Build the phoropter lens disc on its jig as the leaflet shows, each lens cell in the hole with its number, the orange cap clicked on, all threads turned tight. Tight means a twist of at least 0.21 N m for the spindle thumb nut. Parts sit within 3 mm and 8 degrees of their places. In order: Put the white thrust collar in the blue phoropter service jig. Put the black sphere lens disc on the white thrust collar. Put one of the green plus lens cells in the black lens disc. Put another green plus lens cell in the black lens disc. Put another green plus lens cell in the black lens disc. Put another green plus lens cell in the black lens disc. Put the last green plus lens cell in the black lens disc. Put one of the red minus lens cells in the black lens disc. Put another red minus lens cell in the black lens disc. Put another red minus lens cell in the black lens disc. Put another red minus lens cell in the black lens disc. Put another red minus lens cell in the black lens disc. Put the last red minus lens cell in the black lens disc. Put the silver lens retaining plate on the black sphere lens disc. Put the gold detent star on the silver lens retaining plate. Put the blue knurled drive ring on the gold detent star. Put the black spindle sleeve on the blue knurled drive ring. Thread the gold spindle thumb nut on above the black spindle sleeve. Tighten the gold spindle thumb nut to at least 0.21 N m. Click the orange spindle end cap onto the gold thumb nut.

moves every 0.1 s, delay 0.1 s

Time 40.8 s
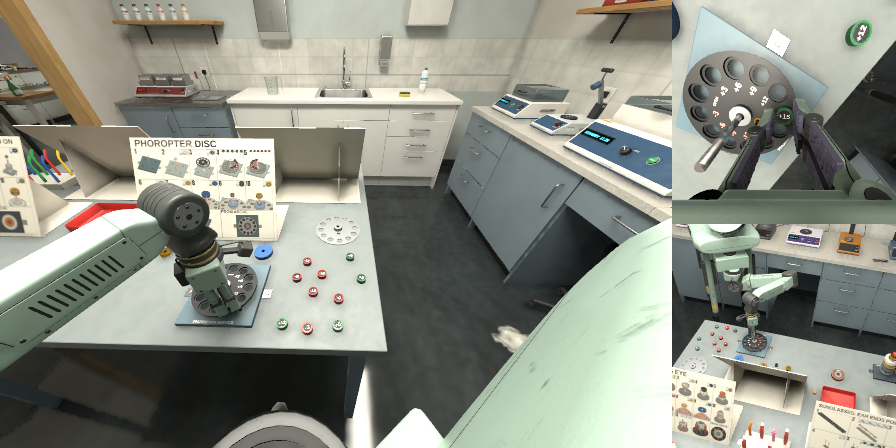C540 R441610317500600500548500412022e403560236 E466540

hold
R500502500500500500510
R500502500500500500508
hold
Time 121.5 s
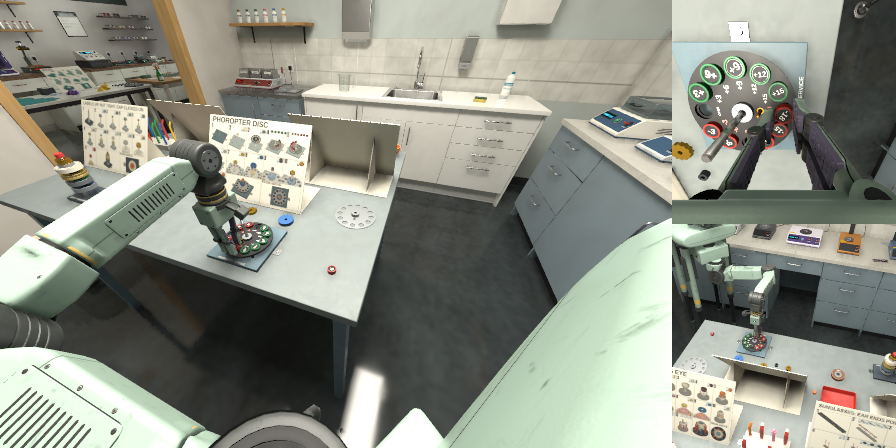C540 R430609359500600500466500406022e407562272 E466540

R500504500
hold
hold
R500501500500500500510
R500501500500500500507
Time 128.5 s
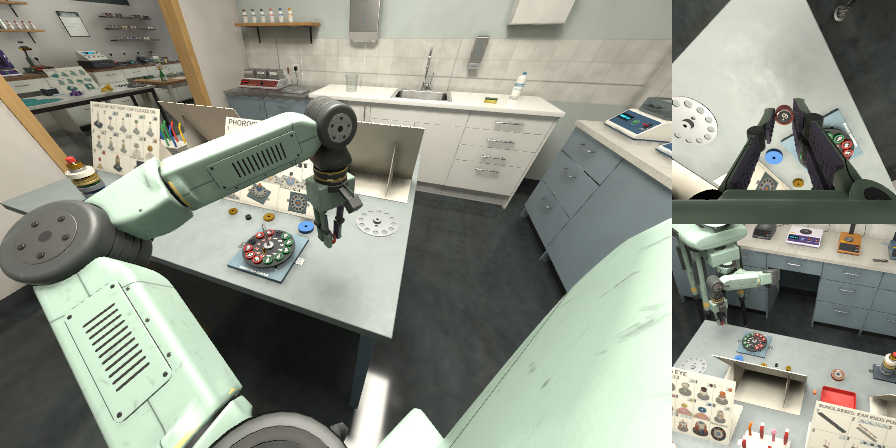C540 R498587346500600500418500443022e425548298 E466540

B546525500
B537521500
R501499499500500500500 B526515500
B514508500
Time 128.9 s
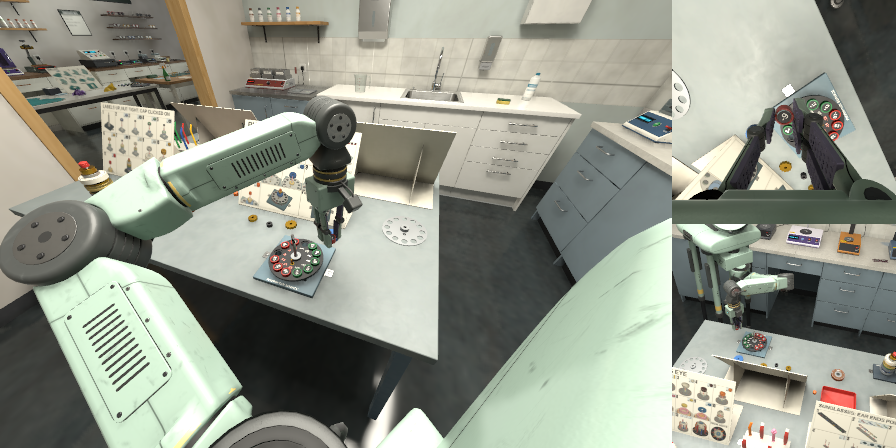C540 R498587346500600500418500443022e425548297 E466540

hold
hold
hold
hold
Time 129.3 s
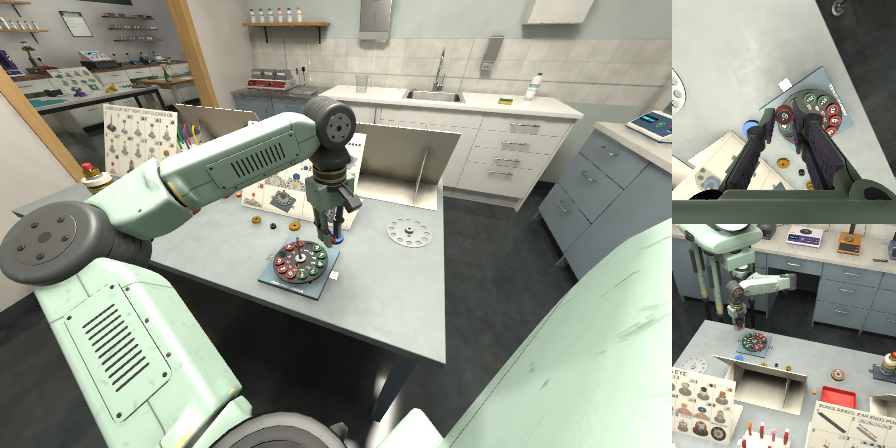C540 R498587346500600500418500443022e425549298 E466540

hold
hold
hold
R494497502500502500500
R487494505500505500500
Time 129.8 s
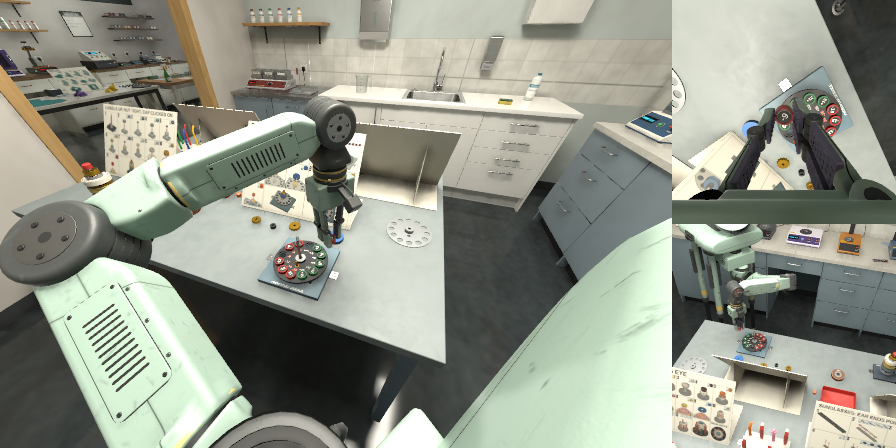C540 R497587346500600500418500443022e425549297 E466540

R477489509500511500500e493500491
R469486512500517500500e493492486
R464487513500521500500e492495486
R463491514500524500500e492497487
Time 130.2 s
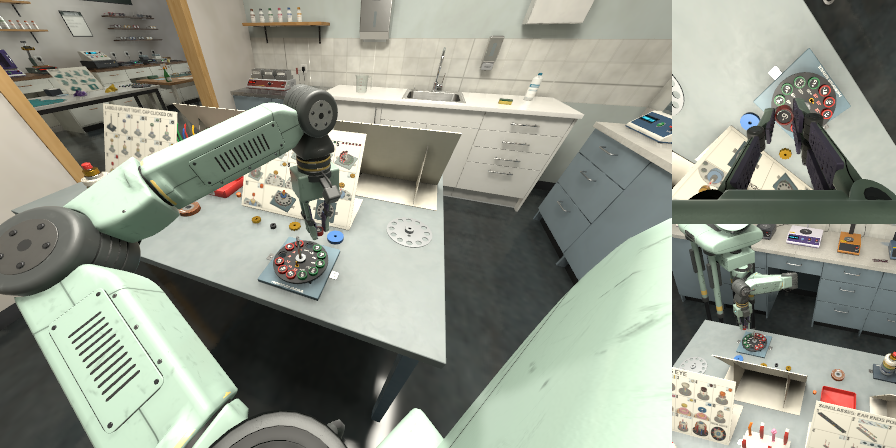C540 R486582350500600500408500460022e421548292 E466540

R462499514500526501500e492499487
R464507511500526501500e490505488
R468517507501525501500e489506486
R473528503501524500500e487510485
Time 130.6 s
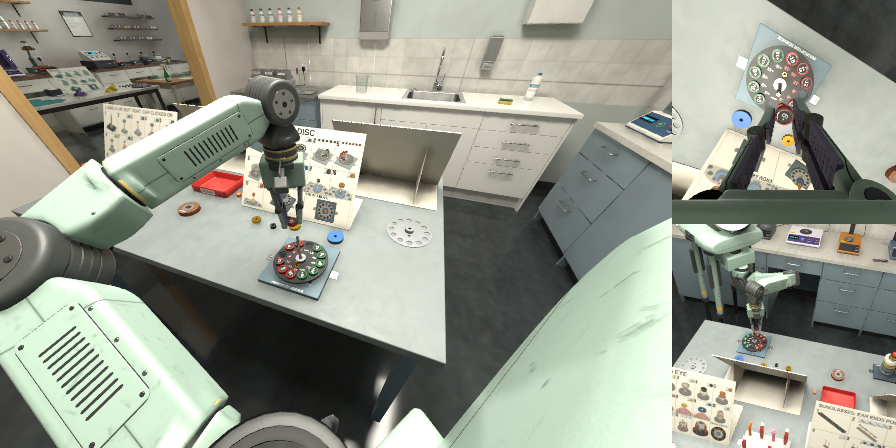C540 R470583356500600500400500497022e417549287 E466540

R482535500500520500500e488516489
R490536498500515500500e490521494
R496529499
R499518500500502500500
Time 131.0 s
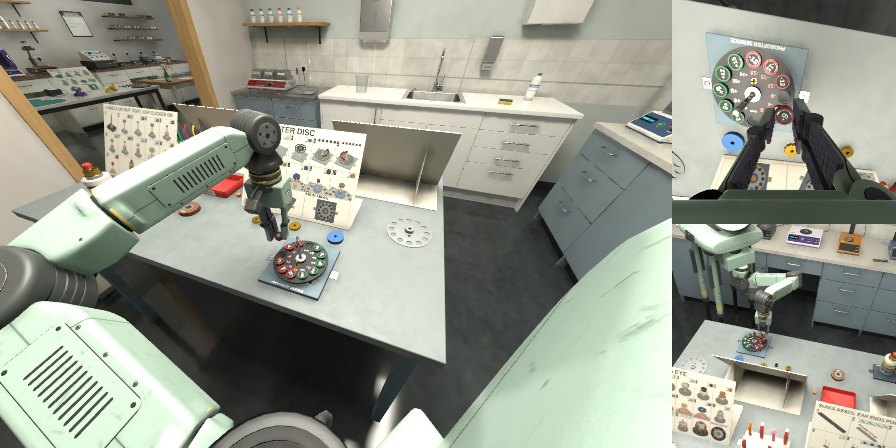C540 R464597356500600500403500524022e413556283 E466540

R500509500
hold
hold
hold
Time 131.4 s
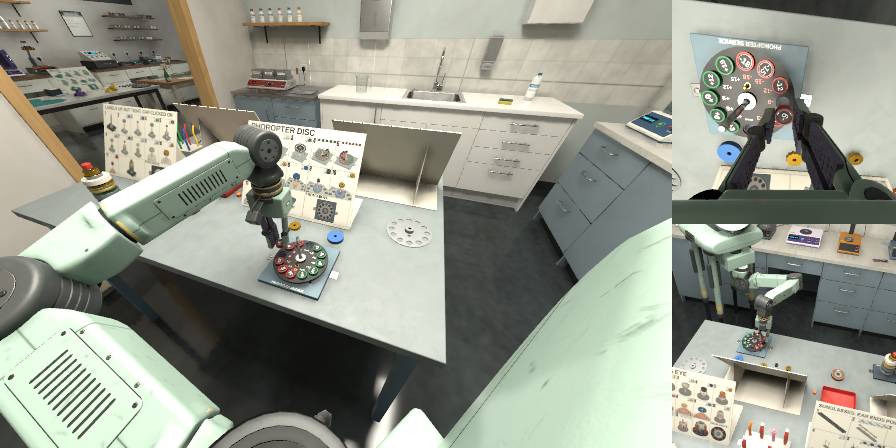C540 R463600356500600500403500524022e412558283 E466540

hold
hold
R501499499
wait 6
R500508499
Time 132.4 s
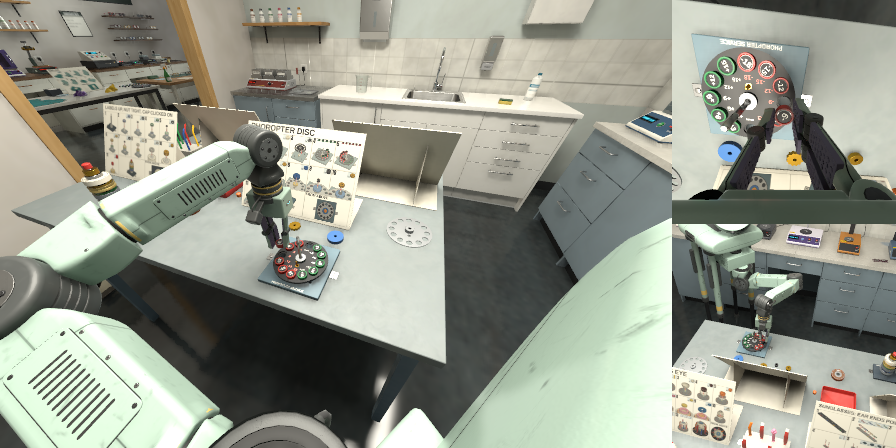C540 R464600355500600500403500524022e412557283 E466540

R500515498501500500500
R500520499
R500520500
R500516500
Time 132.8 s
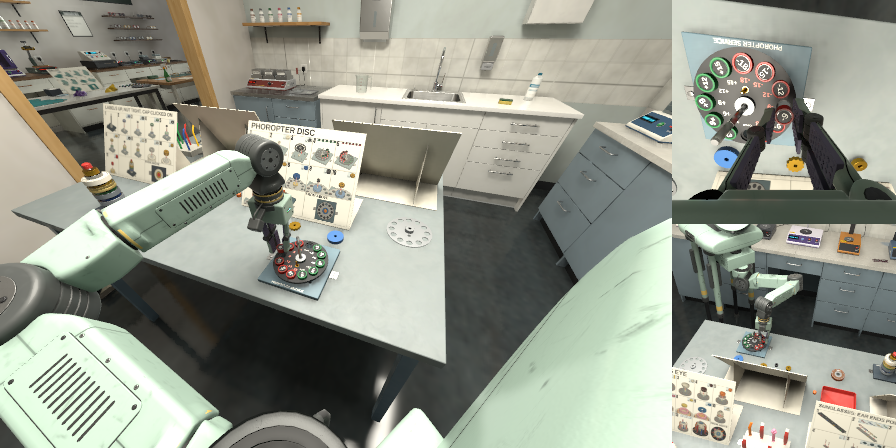C540 R464607355500600500403500524022e411561283 E466540

R500509500
R500504500
hold
hold
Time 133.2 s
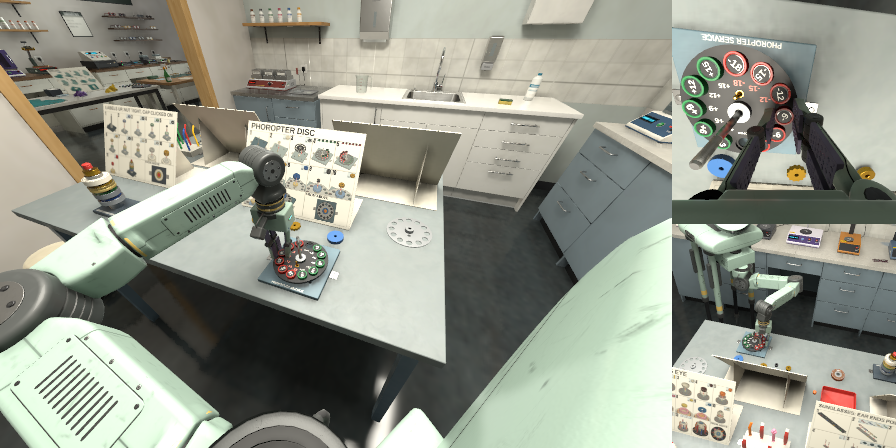C540 R464610355500600501403500524022e411562283 E466540

R500502500500500501510
R500502500500500501508
hold
hold
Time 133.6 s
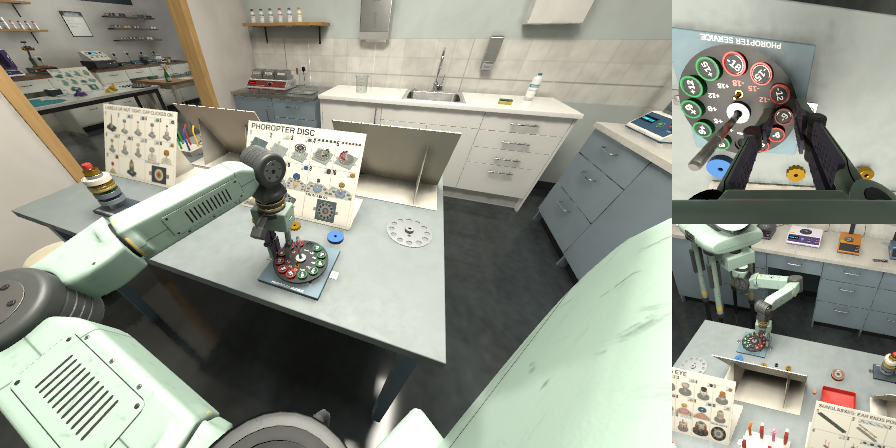C540 R464610355499600501403499524029e411562283 E466540

R500497500500500500511
R500490500
R501481502
R503475507
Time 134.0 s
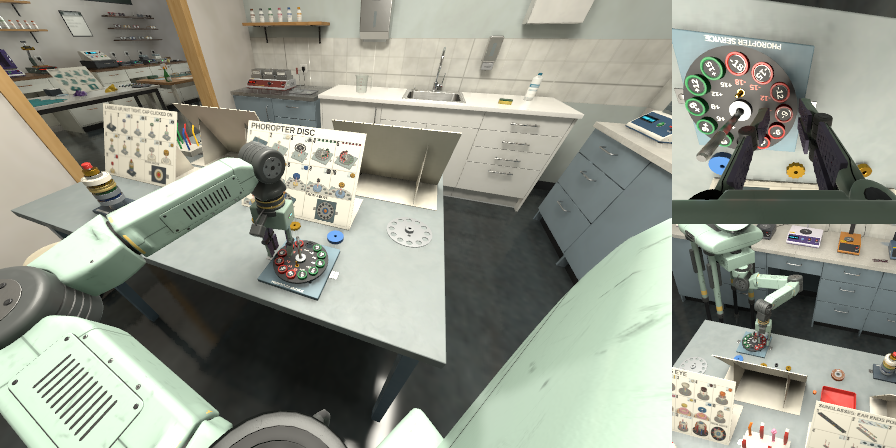C540 R464606355499600501403499524041e412560283 E466540

R510477518
R519483531
R529489538
R537494536
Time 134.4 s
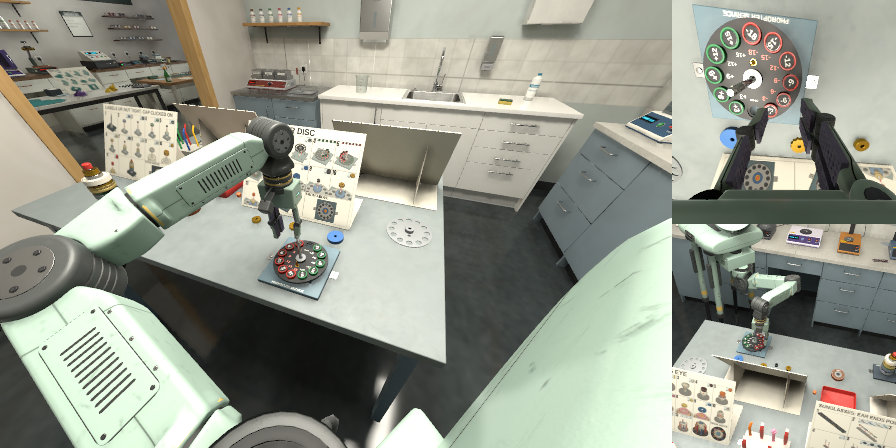C540 R471598367500600500403500524041e420555295 E466540

R545496530
R549497523500499500500
R553497517
R555497512
